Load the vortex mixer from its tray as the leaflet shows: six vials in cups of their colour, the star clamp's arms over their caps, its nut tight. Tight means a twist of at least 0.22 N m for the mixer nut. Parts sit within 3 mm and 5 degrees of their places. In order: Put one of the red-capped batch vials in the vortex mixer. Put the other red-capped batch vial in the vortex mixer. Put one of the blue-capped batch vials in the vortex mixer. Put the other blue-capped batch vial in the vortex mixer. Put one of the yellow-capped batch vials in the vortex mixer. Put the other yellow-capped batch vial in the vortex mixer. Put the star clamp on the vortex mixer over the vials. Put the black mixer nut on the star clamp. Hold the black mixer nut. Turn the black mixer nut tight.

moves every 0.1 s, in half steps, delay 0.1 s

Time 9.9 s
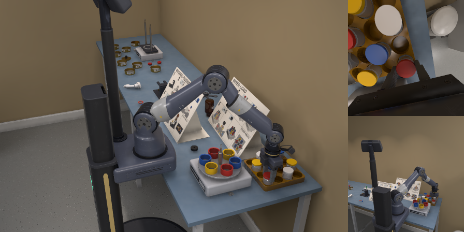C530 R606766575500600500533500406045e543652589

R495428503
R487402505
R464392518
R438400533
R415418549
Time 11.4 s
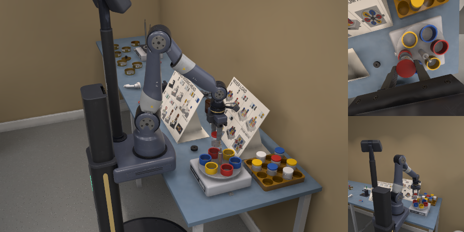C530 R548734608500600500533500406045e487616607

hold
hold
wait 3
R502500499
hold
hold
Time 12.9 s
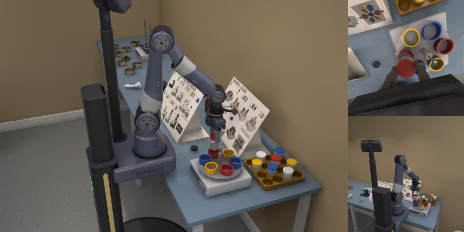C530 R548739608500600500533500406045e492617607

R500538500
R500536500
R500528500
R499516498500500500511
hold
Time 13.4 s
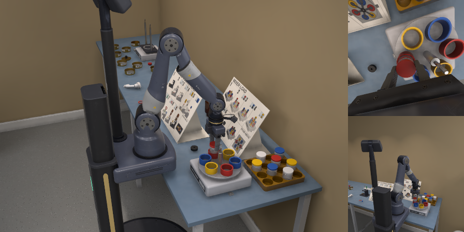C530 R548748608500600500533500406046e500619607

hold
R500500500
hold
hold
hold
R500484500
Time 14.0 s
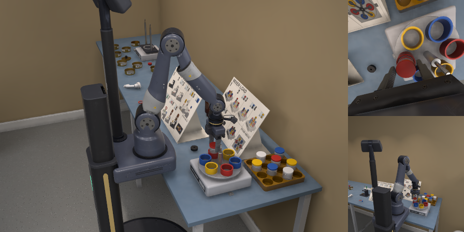C530 R548748608500600500533500406056e500619607

R504470500
R530460499
R559458498500500500507
R591480498
R615504499
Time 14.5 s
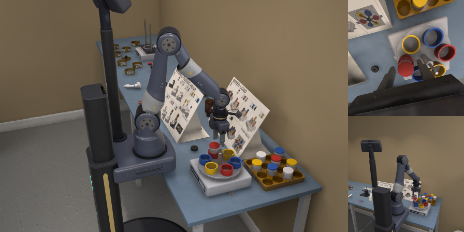C530 R557739607500600500533500406063e501620607

R624520498
R621526497
R619530498
R617532499
R617534499
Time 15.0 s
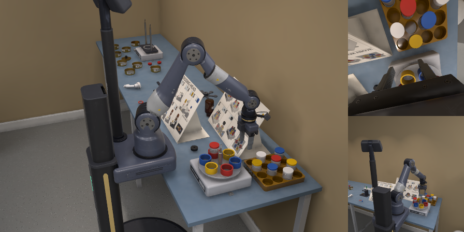C530 R590746607499600500533500406063e528634607

R616536498
R606536496
R593534497
R563528501
R533520502
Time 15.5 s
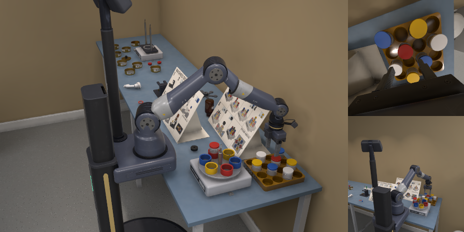C530 R619756606499600500533500406063e547655606

R514510501
hold
hold
hold
hold
hold
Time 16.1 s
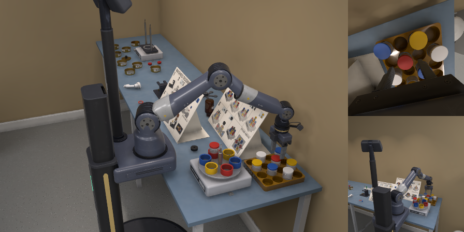C530 R622758607500600500533500406063e548657607

R497498499
hold
R497496499
hold
R497498499
hold
R497504499
R497512502
R495524503
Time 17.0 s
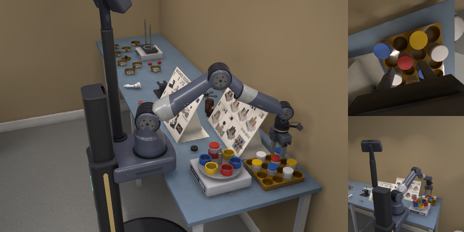C530 R622759607499600500533500406063e549657607

R497536502
R497536499
R499528498
R499516498
hold
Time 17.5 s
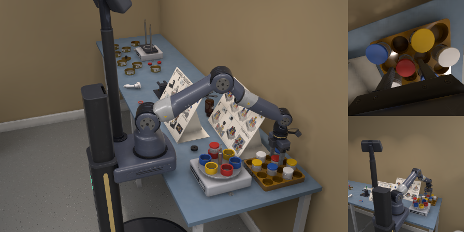C530 R622767607499600500533500406063e551661607

R498500501
R498498501500500500472
hold
R497500499
hold
hold
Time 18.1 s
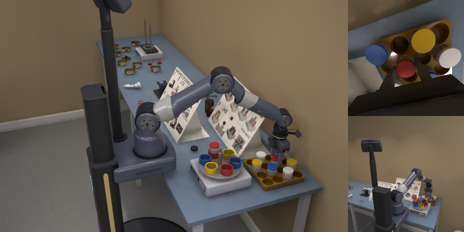C530 R622767607499600500533500406046e551661607

hold
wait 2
R499486498
R497468499
R496440498
R493416495
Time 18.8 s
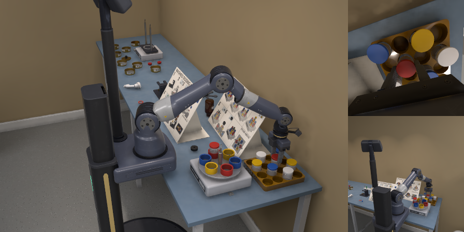C530 R621763607499600500533500406045e549657607

R474402487
R452400477
R427414466
R410438455
R398456448500500500500
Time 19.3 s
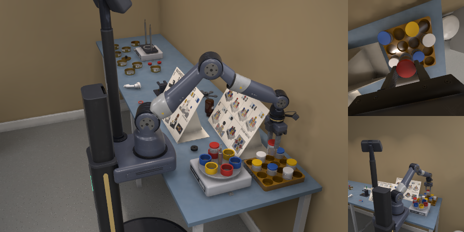C530 R609739601500600500533500406045e532638603

R396470447
R393480446
R390488446
R393494446
R393498446
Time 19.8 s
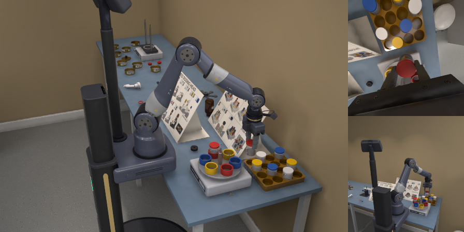C530 R581733586500600500533500406045e510624599

R400504451
R417512460
R445518472
R473518485
R490512494
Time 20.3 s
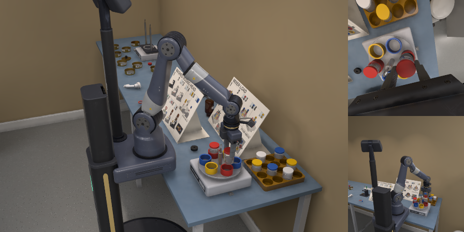C530 R559735576500600500533500406045e500620597

hold
hold
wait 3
R503500501
hold
R500500500
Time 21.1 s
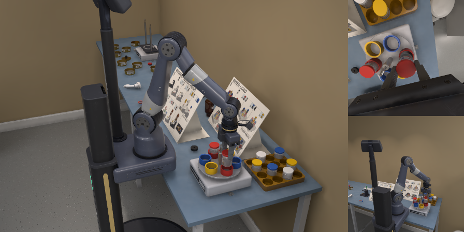C530 R559737575500600500533500406045e501620596

hold
hold
R499506498
R499516498
R499526498
R499532498
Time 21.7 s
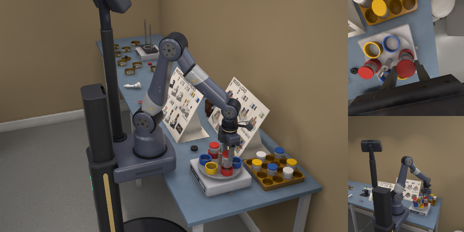C530 R559739575500600500533500406045e503621595

R499534498
R500530500
R500524500
R500514500500500500511
R500506500
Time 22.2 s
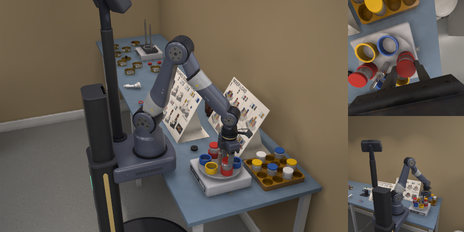C530 R559747575500600500533500406047e508623593

hold
R498500501
hold
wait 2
R500486500
R504474500
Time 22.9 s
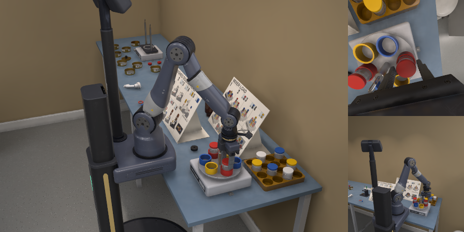C530 R559747575500600500533500406056e508623594

R527468507
R554474517
R583494524
R602514529500500500507
R611526533
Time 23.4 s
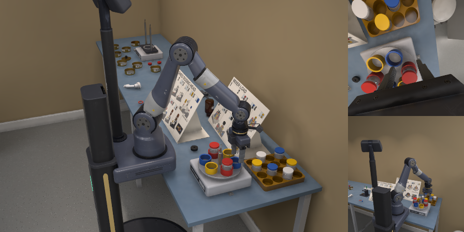C530 R576743580499600500533500406057e516627595

R609530532
R608534530
R608536530
R595536528
R578532524
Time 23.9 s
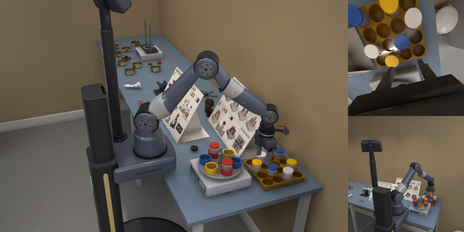C530 R606753589499600500533500406063e538644598

R553526516
R527520507
R511510503
hold
hold
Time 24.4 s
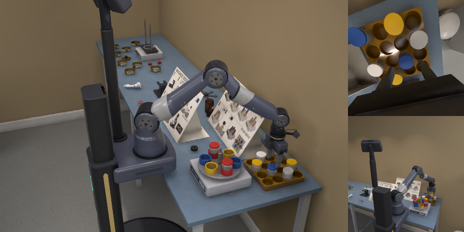C530 R614758591500600500533500406063e544651599

hold
hold
hold
R496498498
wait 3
R497506499
R499516498
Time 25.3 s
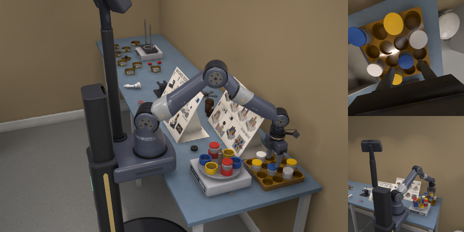C530 R614758591500600500533500406063e544651598

R499532498
R500540500
R498534501
R498522501
R497510499
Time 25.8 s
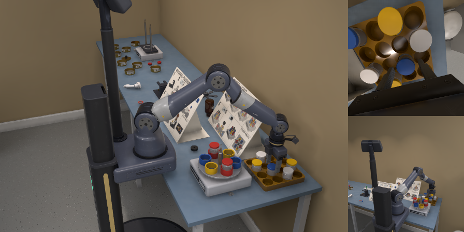C530 R614766591500600500533500406063e547656598

hold
hold
R498498501500500500472
hold
hold
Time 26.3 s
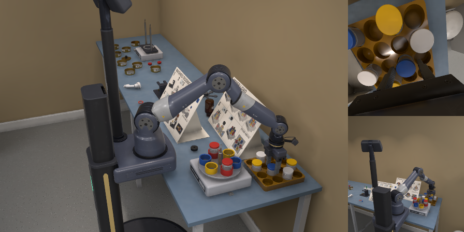C530 R614767591500600500533500406050e547656598

R499500498
hold
hold
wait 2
R497484499
R497462499
